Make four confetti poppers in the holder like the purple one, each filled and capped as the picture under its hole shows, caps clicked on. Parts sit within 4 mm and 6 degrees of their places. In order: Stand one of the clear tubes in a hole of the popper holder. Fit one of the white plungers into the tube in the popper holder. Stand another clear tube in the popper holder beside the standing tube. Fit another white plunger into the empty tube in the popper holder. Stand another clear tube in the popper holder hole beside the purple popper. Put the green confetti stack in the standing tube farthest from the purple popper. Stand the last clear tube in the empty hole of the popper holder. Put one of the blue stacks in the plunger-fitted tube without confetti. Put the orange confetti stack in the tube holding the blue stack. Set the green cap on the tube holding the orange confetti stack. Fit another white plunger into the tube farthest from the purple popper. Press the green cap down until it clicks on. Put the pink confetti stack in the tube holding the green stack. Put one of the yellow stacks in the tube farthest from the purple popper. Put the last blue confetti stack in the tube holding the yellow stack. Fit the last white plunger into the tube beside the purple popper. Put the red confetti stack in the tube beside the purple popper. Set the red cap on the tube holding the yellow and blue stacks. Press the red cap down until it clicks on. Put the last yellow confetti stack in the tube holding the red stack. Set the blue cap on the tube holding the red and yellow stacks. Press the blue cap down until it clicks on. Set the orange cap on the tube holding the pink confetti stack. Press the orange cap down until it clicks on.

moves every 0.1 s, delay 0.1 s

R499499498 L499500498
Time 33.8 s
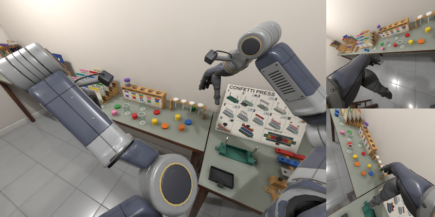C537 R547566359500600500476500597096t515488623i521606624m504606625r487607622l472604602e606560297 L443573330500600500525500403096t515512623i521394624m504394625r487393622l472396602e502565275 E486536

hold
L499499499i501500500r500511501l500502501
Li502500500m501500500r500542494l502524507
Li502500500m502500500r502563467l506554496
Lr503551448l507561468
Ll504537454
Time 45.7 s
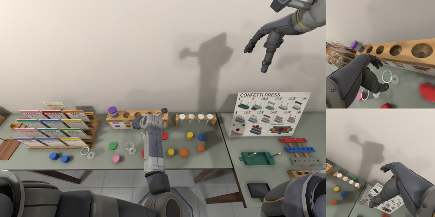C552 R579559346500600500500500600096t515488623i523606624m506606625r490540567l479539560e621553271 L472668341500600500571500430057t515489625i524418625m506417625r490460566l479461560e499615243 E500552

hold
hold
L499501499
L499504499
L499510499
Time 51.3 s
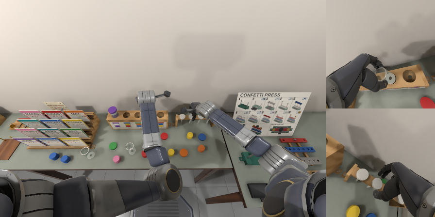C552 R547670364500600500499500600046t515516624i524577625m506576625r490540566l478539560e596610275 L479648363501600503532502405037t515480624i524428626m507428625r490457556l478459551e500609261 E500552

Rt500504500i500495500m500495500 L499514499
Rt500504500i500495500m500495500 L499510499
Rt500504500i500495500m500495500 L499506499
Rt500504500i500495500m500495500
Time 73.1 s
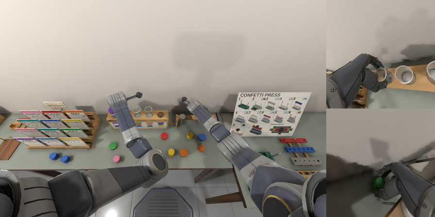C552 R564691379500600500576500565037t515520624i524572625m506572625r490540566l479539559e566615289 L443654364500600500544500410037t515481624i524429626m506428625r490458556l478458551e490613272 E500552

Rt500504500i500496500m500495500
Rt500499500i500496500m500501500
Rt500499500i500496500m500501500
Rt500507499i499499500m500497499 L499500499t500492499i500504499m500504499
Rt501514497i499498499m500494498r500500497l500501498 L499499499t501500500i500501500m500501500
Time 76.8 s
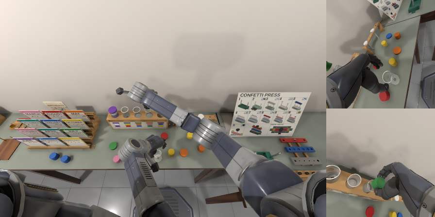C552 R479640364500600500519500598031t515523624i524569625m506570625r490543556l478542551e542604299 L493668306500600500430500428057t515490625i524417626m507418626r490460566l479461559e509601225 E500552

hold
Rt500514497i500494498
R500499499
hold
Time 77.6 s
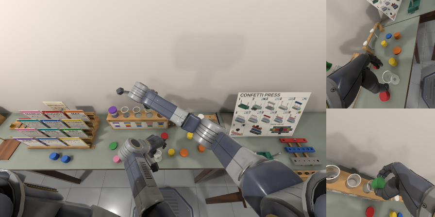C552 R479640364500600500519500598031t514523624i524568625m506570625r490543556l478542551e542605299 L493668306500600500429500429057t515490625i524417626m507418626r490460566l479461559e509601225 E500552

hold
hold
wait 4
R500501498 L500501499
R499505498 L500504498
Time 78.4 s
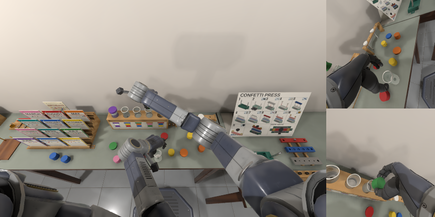C552 R479640364500600500519500598031t514523624i524568625m506570625r490543556l478542551e542604299 L493668306500600500429500429057t515490625i524417626m507418626r490460566l479461559e509601225 E500552

R498509498 L500510498
R498510499 L501521498
R499511499 L501526498t500495500i500505500m500506500
R500513498 L500519498
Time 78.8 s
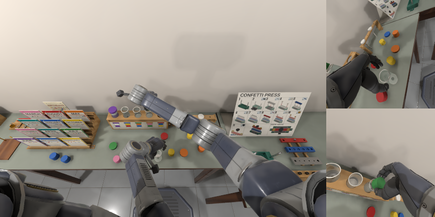C552 R479644364500600500519500598031t514523624i524568625m506570625r490543556l478542551e541605298 L494675306500600500429500429057t515489625i524417626m507418626r490460566l479461559e508603225 E500552

R500513498 L500510499i500505500m500506500
R500508499 L500504499t500496500i500505500m500506500
R500503499 Lt500496500i500506500m500506500
Lt500496500i500506500m500506500
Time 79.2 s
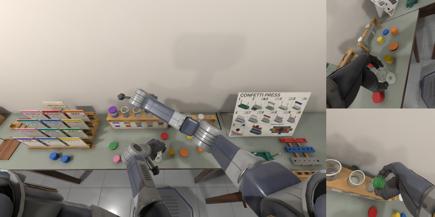C552 R479649364500600500519500598031t514523624i524568625m506569625r490543556l478542551e541607297 L494679306500600500429500429043t515484625i524424626m507426626r490460566l479461559e506605225 E500552

Lt499500500i500506500m500503500
Li500506500m500501500
Li500507499m500500499
Rt501510498i499496499m500495498 Lt501494499i499503499m500504499
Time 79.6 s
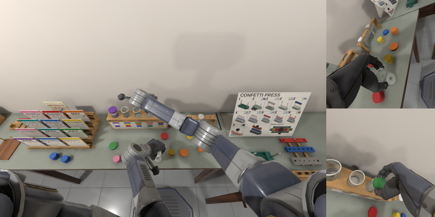C552 R479649364500600500519500598031t514523624i524568625m506569625r490543556l478542551e541607297 L494679306500600500429500429040t515485625i524431626m507429626r490460566l479461559e506605225 E500552

R500499499t500502500i500499500m500499500 Lt501488498i499504498m500506498r500500498l500500498
Rt500499500i500501500m500501500 Lt501487498m500506498r500500497l501500497
R500498499t500498500i500503500m500502500 Lt501487498i499505499
R500497499t500497500i500504500m500504500 L500499499r500500497l501499497
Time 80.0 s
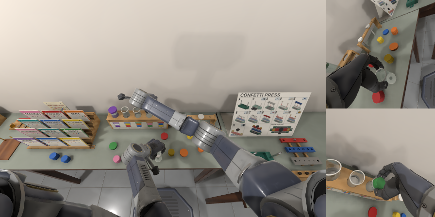C552 R479649364500600500519500598034t514521625i524569625m506570625r490543556l478542551e541607297 L494679306500600500429500429037t515483624i524431625m507430625r490460564l479461557e506605225 E500552

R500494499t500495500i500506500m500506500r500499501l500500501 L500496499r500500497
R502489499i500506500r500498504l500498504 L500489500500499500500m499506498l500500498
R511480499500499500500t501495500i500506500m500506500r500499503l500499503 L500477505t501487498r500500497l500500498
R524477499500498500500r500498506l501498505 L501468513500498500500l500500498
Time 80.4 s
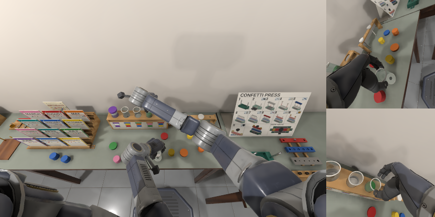C552 R480645364500600500519500598045t514517625i524576625m506577625r490542558l478541553e542607297 L494676306500600500430500429037t515483624i523431625m506430625r490460561l479460555e507604225 E500552

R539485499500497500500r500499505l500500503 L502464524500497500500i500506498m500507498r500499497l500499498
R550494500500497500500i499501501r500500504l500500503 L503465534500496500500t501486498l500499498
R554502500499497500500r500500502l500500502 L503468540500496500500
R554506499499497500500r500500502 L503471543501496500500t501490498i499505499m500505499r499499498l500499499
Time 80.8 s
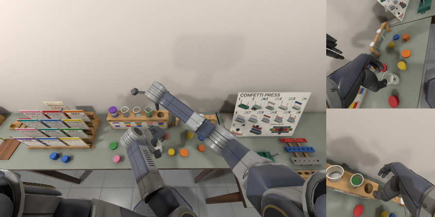C552 R498640364500600500515500599051t515514625i524579625m506580625r490541564l478540557e554611295 L495661319500600499434500425023t516473623i524435624m506435624r490459558l479459552e510602233 E500552

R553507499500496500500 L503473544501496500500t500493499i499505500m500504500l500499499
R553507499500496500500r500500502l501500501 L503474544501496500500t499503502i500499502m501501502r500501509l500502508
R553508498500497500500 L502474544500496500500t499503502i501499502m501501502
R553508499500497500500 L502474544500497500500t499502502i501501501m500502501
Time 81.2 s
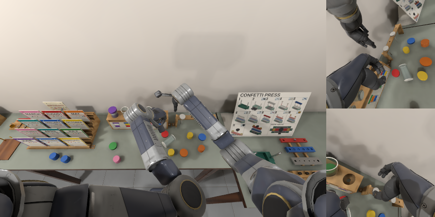C552 R522643364500600500509500600051t515514625i523579626m506580625r490541566l478540559e568618284 L496649339500600500438500421015t516469623i523438625m506438624r490460561l478460555e512598250 E500552

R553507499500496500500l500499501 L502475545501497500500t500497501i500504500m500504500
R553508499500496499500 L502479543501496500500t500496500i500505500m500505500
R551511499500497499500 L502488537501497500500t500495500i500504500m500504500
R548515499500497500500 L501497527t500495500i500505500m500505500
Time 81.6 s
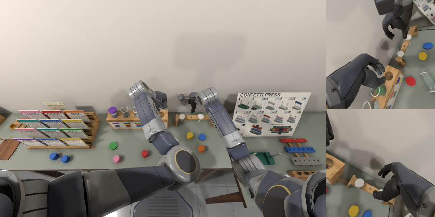C552 R546647364500600500503500600051t515514625i523579626m506580625r490540566l478539560e576623272 L497639358500600499442499418010t515467624i524441625m507443625r490460566l478461559e510592267 E500552

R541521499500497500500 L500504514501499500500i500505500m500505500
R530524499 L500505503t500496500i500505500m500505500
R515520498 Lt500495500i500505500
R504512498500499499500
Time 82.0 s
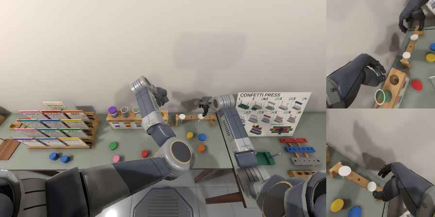C552 R562657364500600500500500600051t515514625i523579626m506580625r490540566l478539560e578626264 L498641364499600500443499418000t515462624i524447626m506449625r490460566l478461560e507591273 E500552

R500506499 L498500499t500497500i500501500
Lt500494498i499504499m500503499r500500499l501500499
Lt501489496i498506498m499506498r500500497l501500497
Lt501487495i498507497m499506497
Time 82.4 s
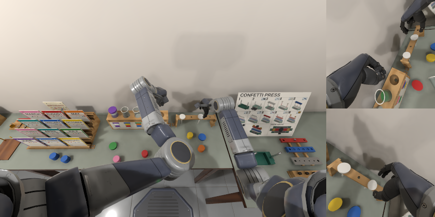C552 R563660364500600500499500600051t515514625i523579626m506580625r490540566l478539560e578626263 L498641364500600500443500418000t515459624i524449626m507450625r490460565l479461559e507591273 E500552

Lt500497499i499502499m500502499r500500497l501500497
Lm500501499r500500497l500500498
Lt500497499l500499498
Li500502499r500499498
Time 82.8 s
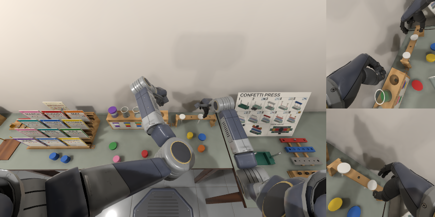C552 R562660364500600500499500600051t515514625i523579626m506580625r490540566l478539560e578626263 L498641364499600500443500418000t515458624i523450625m506450625r490460561l479461555e507591273 E500552

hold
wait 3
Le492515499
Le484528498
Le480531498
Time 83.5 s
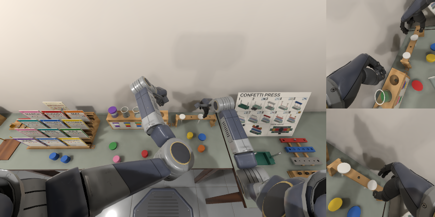C552 R562660364500600500499500600051t515514625i523579626m506580625r490540566l478539560e578626263 L498641364499600500443500418000t515458624i524450625m506450625r490459560l479460555e506594272 E500552

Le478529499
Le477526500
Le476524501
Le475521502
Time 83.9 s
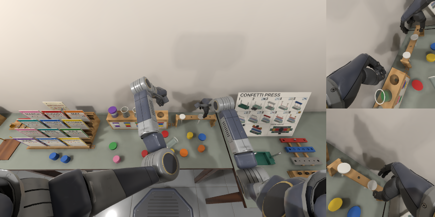C552 R562659364500600500499500600051t515514625i523579626m506580625r490540566l478539560e578626263 L498641364499600500443500418000t515458624i524450625m506450625r490459560l479460555e497607272 E500552

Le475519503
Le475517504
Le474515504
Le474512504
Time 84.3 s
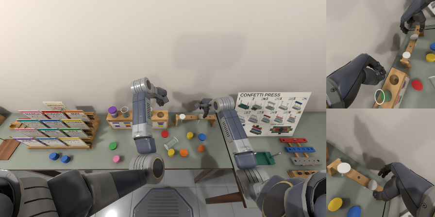C552 R563659364500600500499500600051t515514625i523579626m506580625r490540566l478539560e578626263 L498641364499600500443500418000t515458624i524450625m506450625r490459560l479460555e486616272 E500552

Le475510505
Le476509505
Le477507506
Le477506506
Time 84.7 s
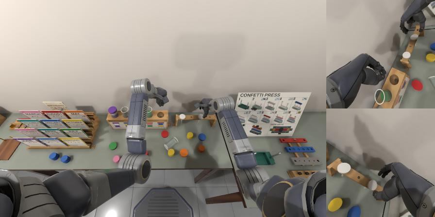C552 R563660364500600500499500600051t515514625i523579626m506580625r490540566l478539560e578626263 L498641364499600500443499418000t515458624i524450625m506450625r490459560l479460555e475621274 E500552

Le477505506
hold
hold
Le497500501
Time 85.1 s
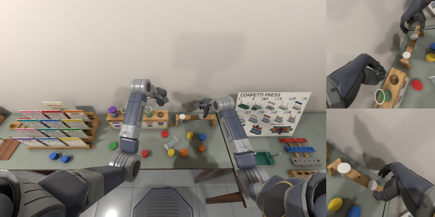C552 R563659364500600500499500600051t515514625i523579626m506580625r490540566l478539560e578626263 L498641364499600500443500418000t515458624i524450625m506450625r490459560l479460555e467623276 E500552

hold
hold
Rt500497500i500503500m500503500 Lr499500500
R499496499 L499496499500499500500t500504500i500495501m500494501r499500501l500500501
